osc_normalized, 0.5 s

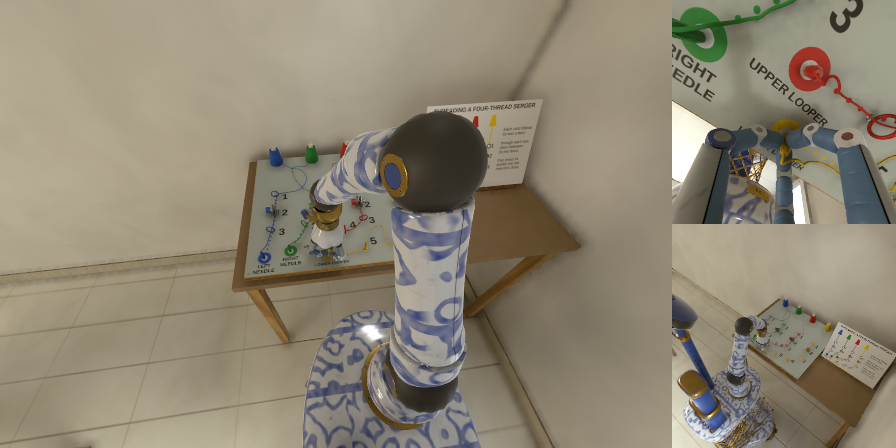R 407 120 792, 0 0 -100, 19 -98 0, 6, tips 0 -9 132, 10 6 132, -10 6 133. Base. Head -6 51. Camera 16 143 1426, 62 -7 -78, -11 -99 0

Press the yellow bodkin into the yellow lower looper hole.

[0.000, 0.001, 0.014, 0.000, 0.000, 0.000, 1.00, 0.000, 0.000, 0.000, 0.000, 0.000, 0.000, 0.000, 0.000, 0.000, 0.000, 0.000, 0.000, 0.000, 0.000]
